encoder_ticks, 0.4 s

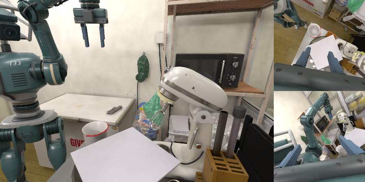R joints 74 33 -13 112 -52 73 15, 307 -86 621, -17 98 -7, 91 13 -39, 110. L joints 153 -7 121 71 17 104 110, 356 434 543, -19 4 -98, 30 95 -2, 50. Torso joints 496. Camera 953 412 523, -91 30 -29, 31 95 -1
2884,2427,1904,3325,1457,2875,2223,110,3786,1964,3426,2852,2242,3235,3301,50,496

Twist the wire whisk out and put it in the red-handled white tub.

2882,2427,1904,3326,1457,2875,2222,110,3682,1920,3464,2978,2176,2900,3172,50,497
